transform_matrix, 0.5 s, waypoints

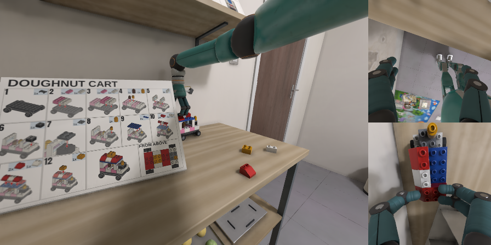R 598 -469 111, 0 1 -100, -98 18 0, 31, tips 0 -25 130, 12 23 127, -12 22 128. L 363 294 221, 1 0 -100, 0 -100 0, 126, tips 0 75 145, 12 -74 147, -12 -74 147. Base. Head -46 15. Camera 168 -65 238, 67 -69 -26, -72 -70 0
right matrix: -0.183 -0.983 -0.001 0.598 -0.983 0.183 0.007 -0.469 -0.007 0.002 -1.000 0.111; gripper: 0.031; thumb: 0.000 -0.025 0.130; index: 0.012 0.023 0.127; middle: -0.012 0.022 0.128
left matrix: 1.000 0.003 0.009 0.363 0.003 -1.000 0.004 0.294 0.009 -0.004 -1.000 0.221; gripper: 0.126; thumb: 0.000 0.075 0.145; index: 0.012 -0.074 0.147; middle: -0.012 -0.074 0.147
base: 0.000 0.000 0.000
head: -0.801 0.268

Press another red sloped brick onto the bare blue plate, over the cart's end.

right matrix: -0.180 -0.984 0.002 0.600 -0.984 0.180 0.002 -0.471 -0.002 -0.002 -1.000 0.095; gripper: 0.036; thumb: 0.000 -0.026 0.130; index: 0.012 0.028 0.137; middle: -0.012 0.028 0.136
left matrix: 1.000 0.002 0.000 0.365 0.002 -1.000 -0.001 0.292 0.000 0.001 -1.000 0.222
head: -0.799 0.269
